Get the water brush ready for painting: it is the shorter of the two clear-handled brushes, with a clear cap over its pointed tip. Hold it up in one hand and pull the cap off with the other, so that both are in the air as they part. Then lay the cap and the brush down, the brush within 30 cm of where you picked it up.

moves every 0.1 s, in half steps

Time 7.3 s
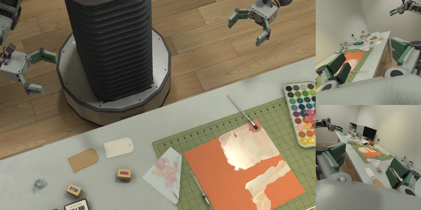C561 R415822453597508476476501403112e350868553 L577837505433507426426503567112e558857627

R499498502 L499496502
R499502502 L499500502
R499512502e499514497 L499512502e501514498
R499526502e499530497 L499526502e501530498
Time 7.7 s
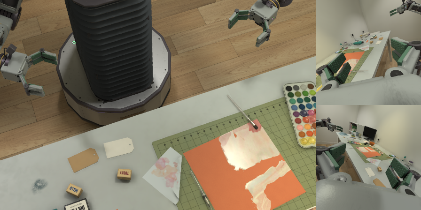C561 R415824453597508476476501403112e350869554 L577839505433507426426503567112e558857627

R499540502e501542498 L499540502e501542498
R497548501e502544501 L499548502e498544499
R497550501e501544503 L499548502e498546499
R499544502e500544500 L499542502e499544497
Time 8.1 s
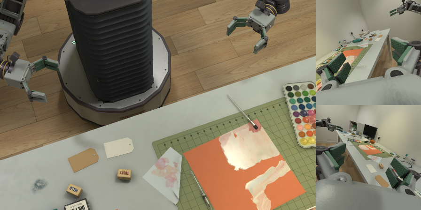C561 R415834453597508476476501403112e351878554 L577849505433507426426503567112e558867627

R499538502e499542497 L499536502e502542497
R499536502e499542497 L497538501e501542498
R499538502e499542497 L497538501e501542498
R499540502e501542498 L499540502e501542498
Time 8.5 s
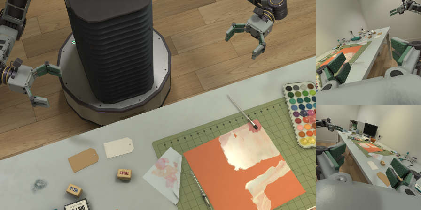C561 R415843453597508476476501403112e351887554 L577858505433507426426503567112e558876627

R499540502e501542498 L499540502e501542498
R499538502e499542497 L499538502e501542498
R499540502e499542497 L499538502e501542498
R499534502e498542496 L499534502e504540498
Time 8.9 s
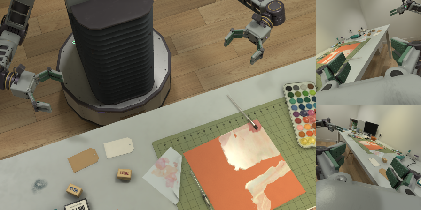C561 R415852453597508476476501403112e351895554 L577867505433507426426503567112e558884627

R499524502e497538491 L499522502e507538497
R497508501 L499508502
hold
hold
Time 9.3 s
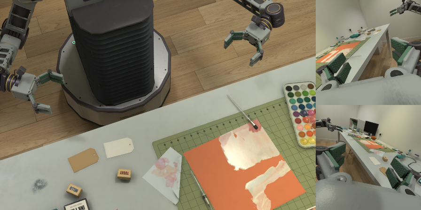C561 R415854453597508476476501403112e350900553 L577869505433507426426503567112e558889627

hold
hold
R513500494502504501500
R531500485502506504500
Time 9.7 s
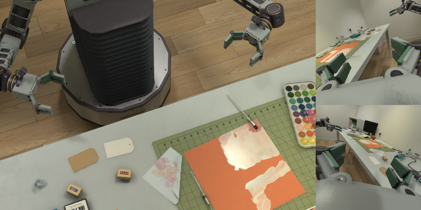C561 R417854452596509474474502403112e350900553 L577869506433507426426503567112e558889627

R550502475505510508500
R564502468508514510500
R578504460510516511500e506496454
R587504454510518511500e513496439
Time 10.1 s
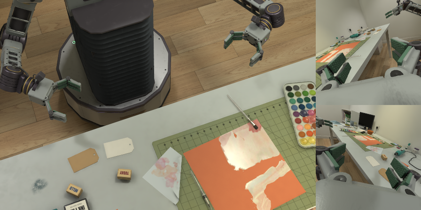C561 R432856444593517466465505406112e350899546 L577869505433507426426503567112e558889627

R591504452511520512500e519494434
R591504452510520514500e528492428
R591502452510520514500e542492425
R591504452511522512500e555494426
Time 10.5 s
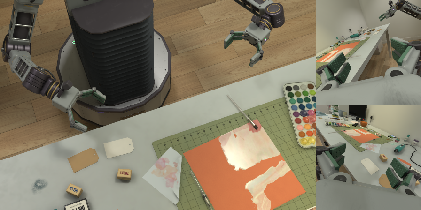C561 R449857435586527457454507412112e356898531 L577869505433507426426503567112e558889627

R593504453511522512500e570494429
R593504453510520514500e581490431
R594504451510520514500e588486433
R591504452511520512500e592482438
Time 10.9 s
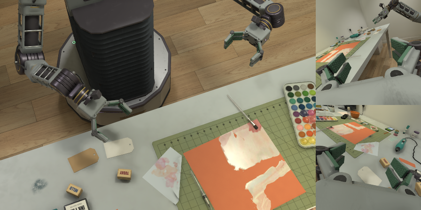C561 R471859423575540447439509421112e372896516 L577869505433507426426503567112e558889627

R591504452511520512500e595476442
R593504453510520514500e597470446
R594504454510520514500e594460447
R593504456511520512500e578446439
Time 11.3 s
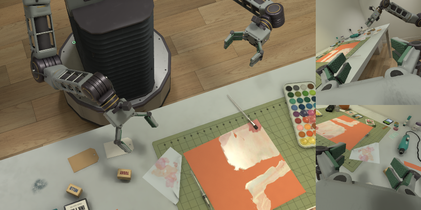C561 R491860413562551440428508431112e391889505 L577869506433507426426503567112e558889627

R592502454511520512500e576436442
R590504453510520514500e580430447
R588502457508518513500e571418446
R584502459510518511500e563408448
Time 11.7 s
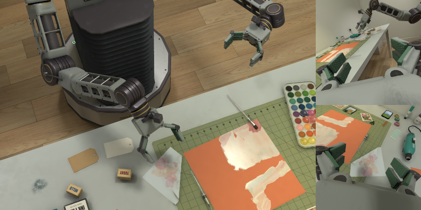C561 R509862403548560437418505442112e406875493 L577869505433507426426503567112e558889627

R574500462509516508500e560406455
R567500470509514508500e558408466
R561502473506512509500e560408474
R554500475507510507500e562410485
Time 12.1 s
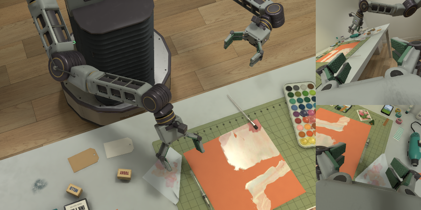C561 R524863395538567436413502451112e419856485 L577869505433507426426503567112e558889627

R547500478506510506500e564416496
R541498481506508506500e565418506
R536500485504506505500e565424514
R526498489503506502500e557434518
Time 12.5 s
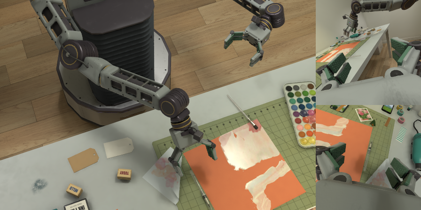C561 R532863391531570436410500457112e431839485 L577869505433507426426503567112e558889627

R512498496
R502496501 L497496501
hold
R496496502500500500500
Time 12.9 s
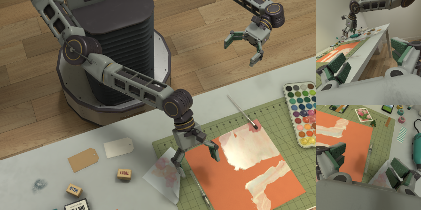C561 R533863390530571436409500458112e435835487 L577869505433507426426503567112e558889627

hold
R498496503
hold
hold
R495496504
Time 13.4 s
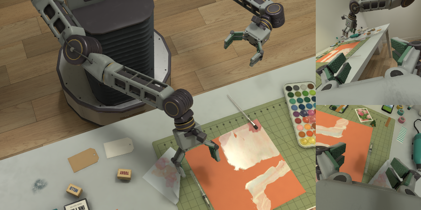C561 R533863390530571436409500458112e435834487 L577869505433507426426503567112e558889627

R492494505
R492494505
hold
hold
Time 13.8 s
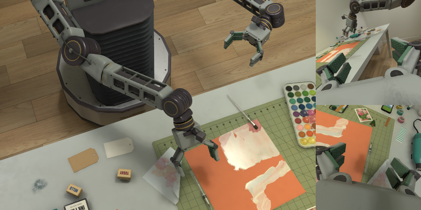C561 R533863390530571436409500458112e434835486 L577869505433507426426503567112e558889627

R498498503500500500460
R496508499500500500460
R491524496500500500460e496496499
R487542494500498500460e490496493
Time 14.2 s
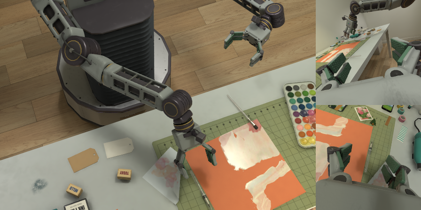C561 R532866390530571436409500458080e433835486 L577869505433507426426503567112e558889627

R485548493500498500460e492498495
R488548497501500498473e497504498
R493540500
R496528502
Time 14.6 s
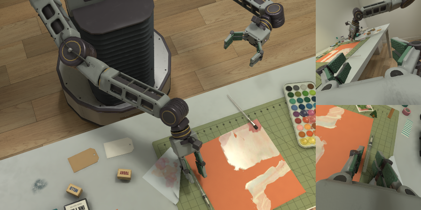C561 R531876388530571436410500457034e431836485 L577869505433507426426503567112e558889627

R496520502
hold
R496500502
hold
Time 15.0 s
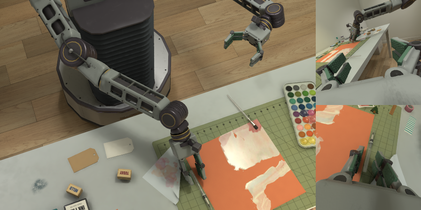C561 R531879388530571436410500457034e431838485 L577869505433507426426503567112e558889627

R496496502500500500466
hold
hold
hold
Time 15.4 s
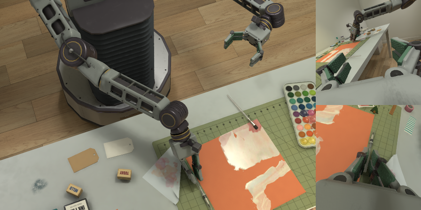C561 R531879388530571436410500457011e431838485 L577869505433507426426503567112e558889627

hold
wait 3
R498478503 L494492494501502496500
R497456505498498499500 L493486486503502492460
R495436511497490501500 L492480476505502489460
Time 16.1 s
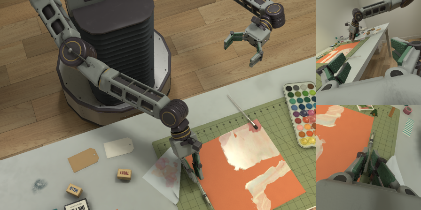C561 R531875389531570436410500457011e430836484 L576868504432509427427504568112e560888626

R491430518496480502500 L489478469505504484460
R491436528494472501500 L485472461508506481460
R491448532494466501500 L483470456509506479469
R492464535493462503500 L482466450508506477500
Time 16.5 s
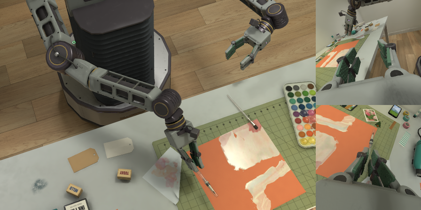C561 R530863394541569440419497441011e419836479 L574863496432522430430509571056e569883620

R493470536493460503500 L482464448509508475500
R492478538493460503500 L483464446510508473500
R490480537493460500500 L484464447509506475500
R492482535493462500500 L483464449509506475500
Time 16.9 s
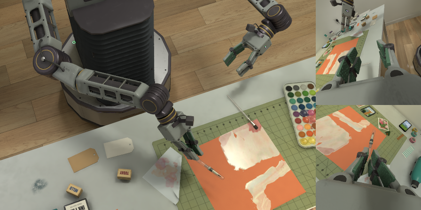C561 R529859401555567450439492421011e409838476 L571857484433538437437516576056e579872609

R493482533494464501500 L481466452508506477500e524464427
R493482533493464503500 L483466453508506477500e515470422
R492484535493464503500 L484466451508506477500
R492484535493464503500 L484464451508506477500
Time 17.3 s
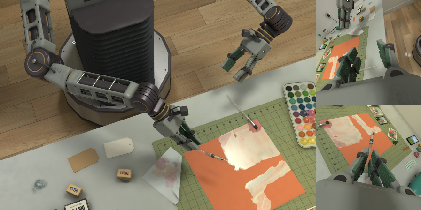C561 R528856407564566461458487410011e402840475 L568851475437551442443520580056e583865594

R493482533494464501500 L482466450508506477500
R493482533494464501500 L482466450508506477500
R490484537493464503500 L483464449509506475500
R490482537492462502500 L482462448509506475500
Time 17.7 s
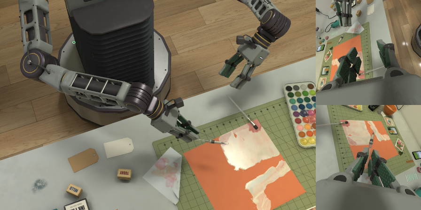C561 R526853415571567477486482403011e399840474 L565844463445567450453524585056e584856577

R490480537492462502500 L480462446509506475500
R490482537493462503500 L477464444507506474500
R491482539494462501500 L470466443507508474500
R492484535494464501500 L464474446508506477500
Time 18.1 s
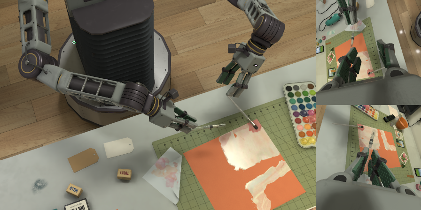C561 R525850423574567494513477404011e398840474 L560838451455579458462526589056e580846559

R492486531494468501500 L457484448508504481500
R494486524496474502500 L455496459503502488500
R494490520496482502500 L458506473500502493500
R496494514497488501500 L466508483
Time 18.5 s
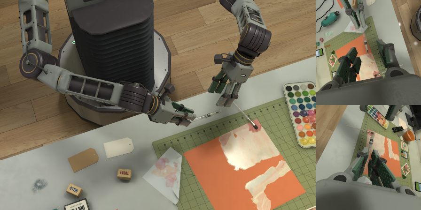C561 R524848428573568506532475409011e399839474 L552837441462585462467526591056e574840549

L473508490
L483504494
hold
hold
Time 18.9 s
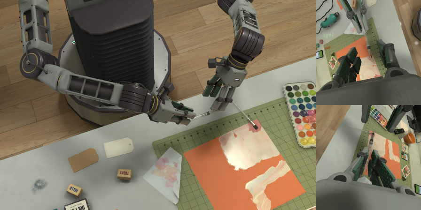C561 R524848428573568508534474410011e399839474 L548838439462585462467526591056e572841548

L498496503
hold
hold
R497496501
R499496502 L496494502
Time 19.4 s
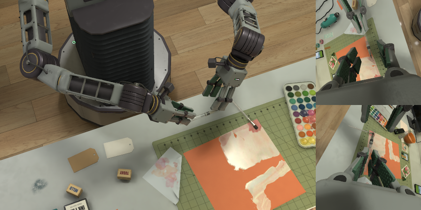C561 R524848428573568508534474410011e399839474 L548838440462584462467526591056e572841548

R499496502 L496492502
R499496502
hold
hold
L495510497501498498478
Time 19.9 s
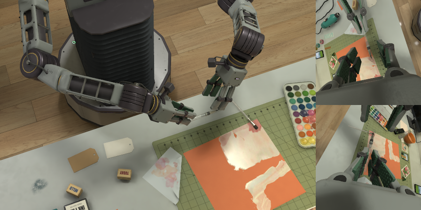C561 R524848428573568508534474410011e399839474 L548838440462584462467526591056e572841548

L491524492
L489532488501498498500
L490532489501498498500
L493528493
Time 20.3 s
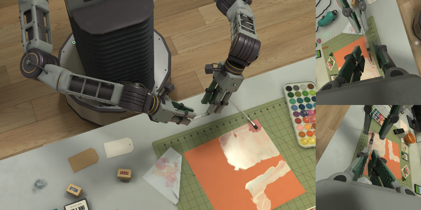C561 R524848428573568508534474410011e399839474 L547843438464585462466526590034e571843547

L496520495
L497508498
L497500501
hold
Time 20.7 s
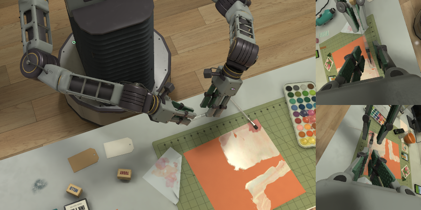C561 R524848428573568508534474410011e399839474 L546847436464585462466525590034e571845547

L499496502498500499466
hold
hold
hold
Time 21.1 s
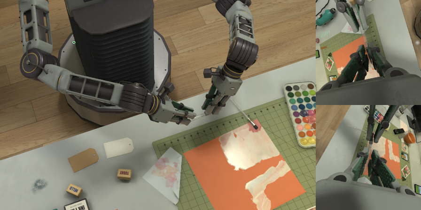C561 R524848428573568508534474410011e399839474 L546847436464585462466526590010e571845547

hold
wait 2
L504496505
L512496508
L520496510
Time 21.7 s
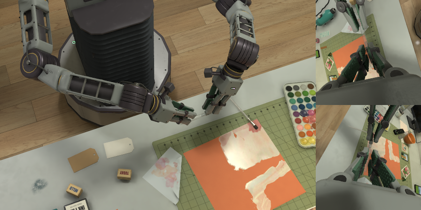C561 R524848428573568508534474410011e400839474 L547847437464585462466526590010e571845548

L524496511
L532496513
L538496518
L542496520e515492514
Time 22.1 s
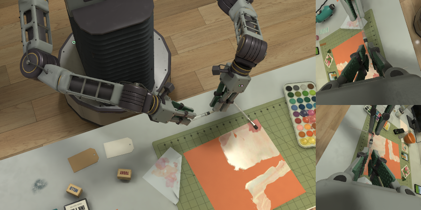C561 R524848428573568508534474410011e399839474 L553847439464585462466526590010e574845550

L538496518
L529496514
L518496509
L507496504
